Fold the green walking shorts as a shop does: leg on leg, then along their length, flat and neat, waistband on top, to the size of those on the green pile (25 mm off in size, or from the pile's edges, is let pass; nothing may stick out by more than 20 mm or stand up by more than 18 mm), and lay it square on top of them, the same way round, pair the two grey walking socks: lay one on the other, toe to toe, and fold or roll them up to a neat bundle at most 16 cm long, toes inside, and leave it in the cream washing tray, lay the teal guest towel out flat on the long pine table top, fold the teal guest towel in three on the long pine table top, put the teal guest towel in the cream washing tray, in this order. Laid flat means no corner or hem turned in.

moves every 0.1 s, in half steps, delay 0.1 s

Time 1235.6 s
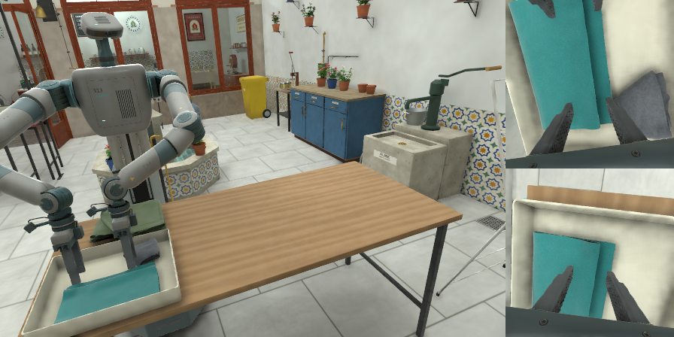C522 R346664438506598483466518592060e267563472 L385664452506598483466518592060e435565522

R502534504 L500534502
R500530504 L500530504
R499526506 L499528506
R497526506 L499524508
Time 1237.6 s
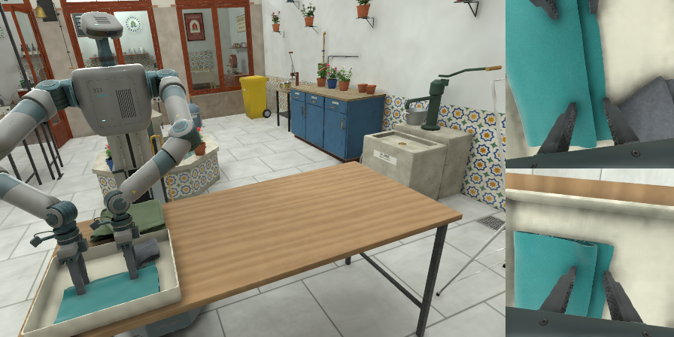C522 R346676439506599484466517593049e270570474 L384677454506599484466517592048e430573523

R497500510496500500497 L497500510496500500496
R497500512496500500500 L499500510496500500500
R497500510496500500500 L499500510494500497500
hold
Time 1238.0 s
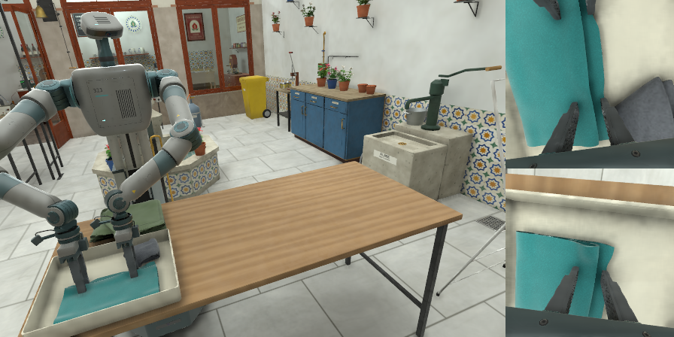C522 R345676440507598482466519592041e269570474 L383677455506598482466519592040e431573523

hold
R500502504498500500500 L500500504500500500500
hold
hold
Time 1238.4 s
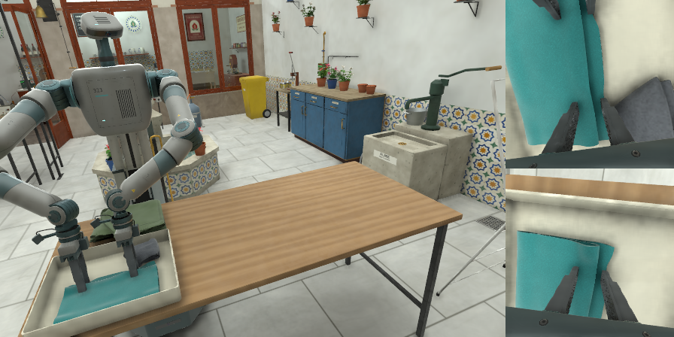C522 R345676441507598481466520592041e268570475 L383676455507598481466521592040e432573524

hold
R497500506496500498497 L499500506496500500497
R497500508494500497492 L499500506492500497492
R497500508490500495500 L499498508490500497500
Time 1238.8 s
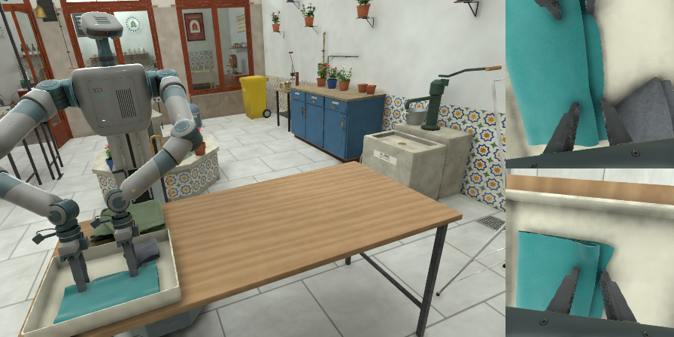C522 R345676441507598481466521592039e268570475 L383676455507598481466520592038e432573524

R497498508488500495496 L497498508488500497497
R497500510488500495500 L497498510488500497500
R497500510490500497496 L497500510490500497496e502498500
R497500510490500497500 L499500510490500495500
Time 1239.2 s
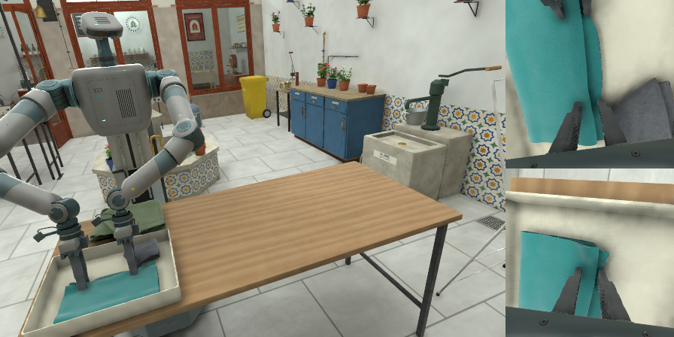C522 R345676441510596475467527590029e265571476 L383676456509596475467527590030e434573524

R497500508490500497500e496504502 L499498508490500497500
R497500508 L499498506492500497500
hold
R500500504498500500500
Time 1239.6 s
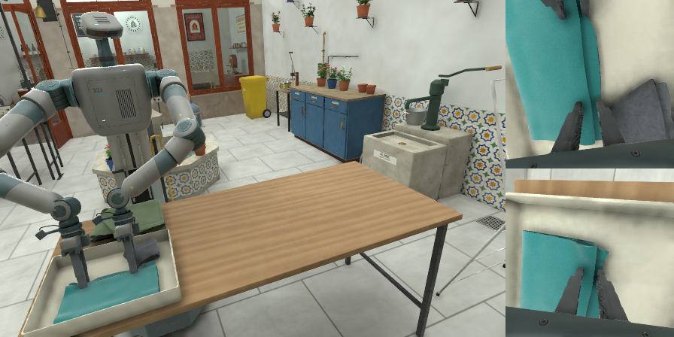C522 R345676442511595470467532589025e263572476 L383676457511595470467532589025e435573525

hold
hold
hold
R500504504508500503500 L502502502508500503500
R500504504516500505497 L502504502516500505496
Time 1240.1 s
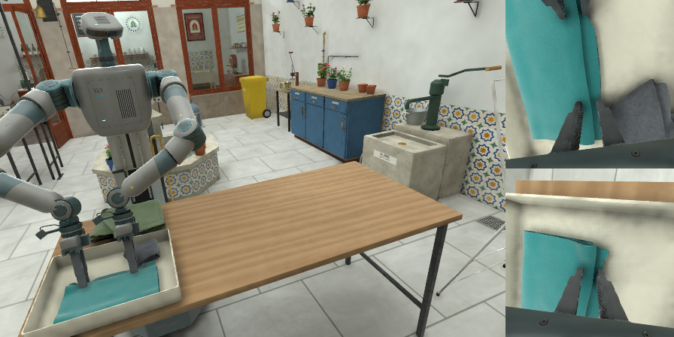C522 R345676443511594469467533589025e263571476 L383676457511595469467533589025e435573525

R500504504 L500504504
R497504506508500503496 L500504504508500503491
R497502508498500500500 L499500506498500500500
R495500508492500499495 L497500508492500497497
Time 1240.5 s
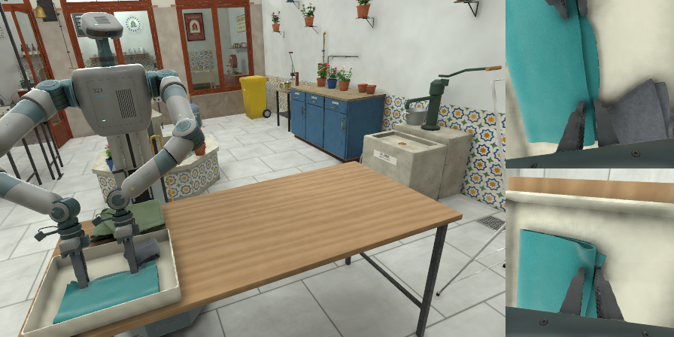C522 R345677443510596475467526591018e265571475 L383677457509597475467526591017e434573524

R495502510488500497500 L499500510488500495500
R497500510486502495500 L499500510486500495500
hold
hold
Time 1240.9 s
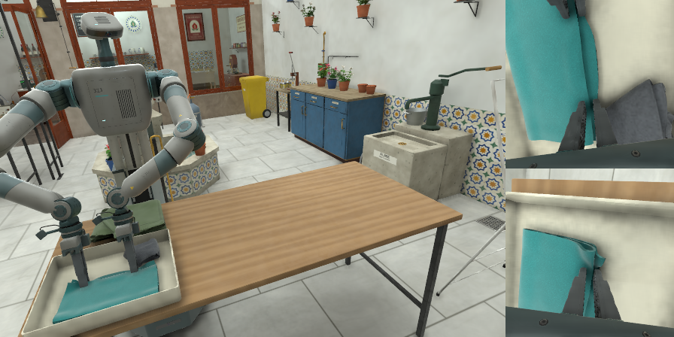C522 R344677444511595470467532589014e263572476 L382677458511595471467531589014e435573525

R500502504498500500500
L500500502498500500500
hold
hold
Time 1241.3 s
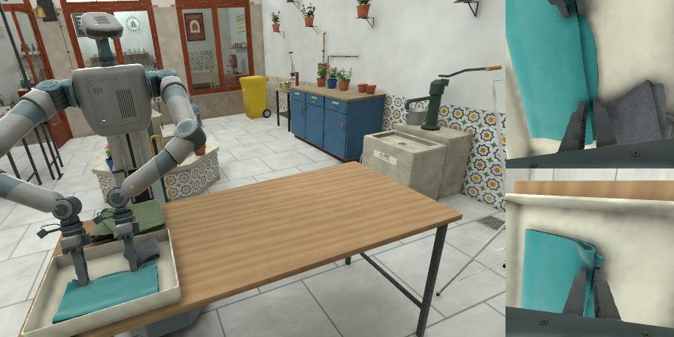C522 R344677444512594468468534588014e262572477 L382677458512594468468534588014e435574525

hold
R500494502 L500494502
R500488502 L502488502
R500482502 L502482502
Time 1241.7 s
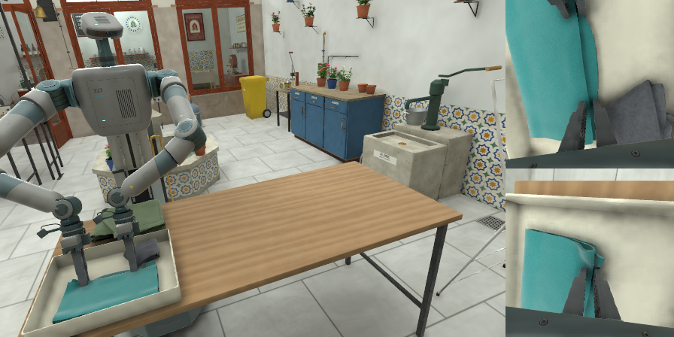C522 R344676444512594468468534588014e262572477 L382676458512594468468535588014e435574525

R500478500500500500511 L502476500500500500510
R502472498 L502472498502500500500
R502468496504500502500 L503468494504500502500
R505466494506500503500 L503466494506500503500
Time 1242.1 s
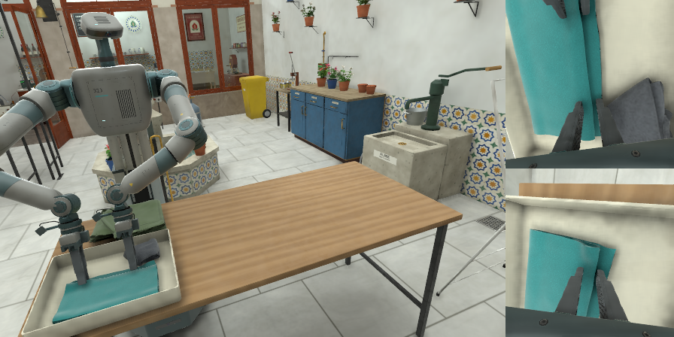C522 R344674444512594468468534588025e261571476 L382674458512594468468534588024e436572525

R505466492506500503500 L505466494506500503500
R505466492506500503500 L505466492506500503500e499474490
R505466492506500503516 L507464493506500503516
R503458490508500503500 L509458493508500503500
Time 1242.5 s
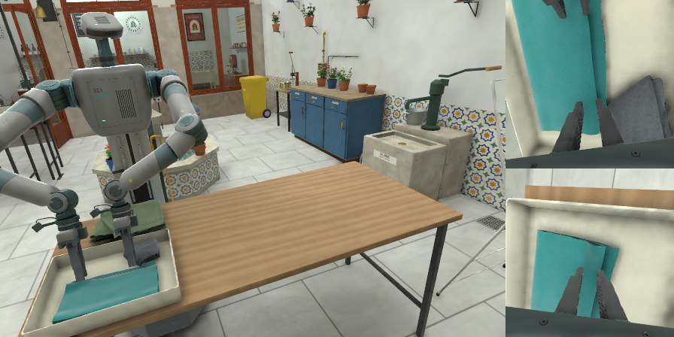C522 R345668442511595471467531589030e262567475 L383668457510595471467531589024e437569524

R501450488510500503500 L514452495510500503500
R499444488510500505500 L519444494510500505500
R497440486510500505500e509456485 L521442494510500505500
R499440486510500505500 L520442496510500505500
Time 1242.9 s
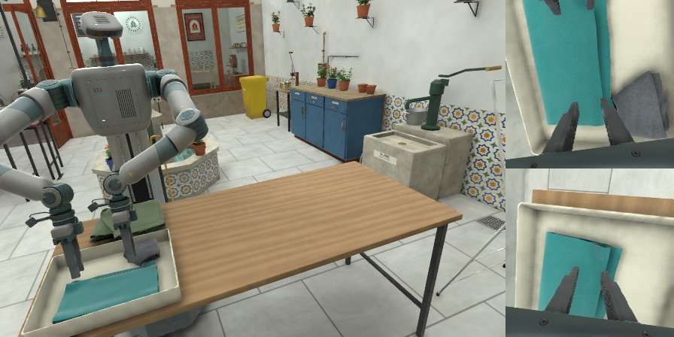C522 R345662440509596475467526591041e262562473 L384662455509596475467526591040e439563523

R497442486510500505500 L520444496510500503500
R499458492508500503500 L514458499508500503500
hold
hold
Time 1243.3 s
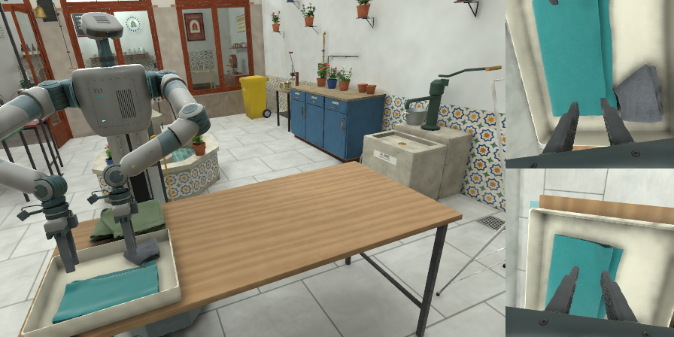C522 R344653438507598481466521592041e263556471 L388653454507598481466520592040e442558522

L502496502
hold
hold
R490480517504500502540 L494482520504500500540
R481462532506500503540 L489464535506500503540e506476497
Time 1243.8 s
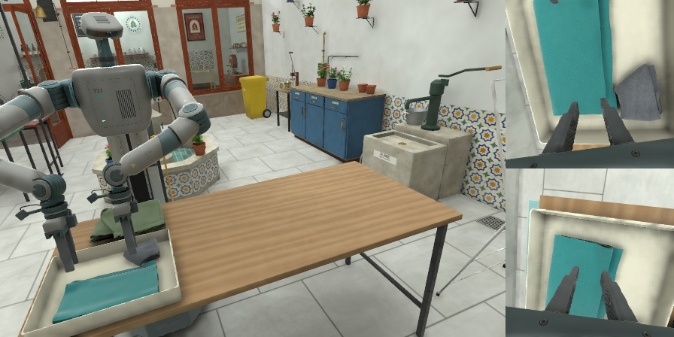C522 R344652437507598481466520592041e263555471 L388652454507598481466520592040e442557522

R472446544510500503540 L482448549510500503540
R470442550510500503540 L481442555510500503540
R470442550510500505540 L479442556512500503534
R469444551512500505518 L479444558512500505500
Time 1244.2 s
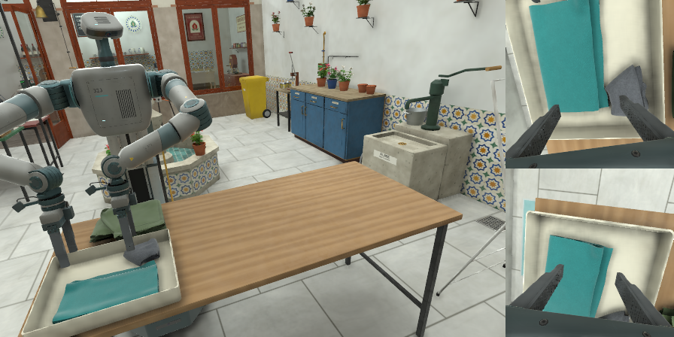C522 R341647442506599484466517593095e258551471 L386647459506599484466517593109e444553522

R464450563512500505500 L474450568512500505500
R457456575510500505500 L469458582510500505500
R452464588510500505500 L462464593510500503500
R450466592510500503500 L459464599510500503500e510484503
